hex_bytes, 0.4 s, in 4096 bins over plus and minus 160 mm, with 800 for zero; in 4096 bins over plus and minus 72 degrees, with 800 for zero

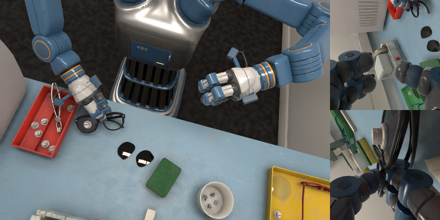R -88 658 242, 58 50 -65, 0 79 61, 0, tips 0 -11 115, 15 9 120, -15 8 120. L 165 476 231, -89 36 -26, 33 93 15, 22, tips 0 23 108, 15 -21 109, -16 -22 109. Camera 719, 13 92 37, 99 -14 0

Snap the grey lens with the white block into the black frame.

824858833800800800FF4800800800800800800800800800800800800800800800CED800800800800800800800800800
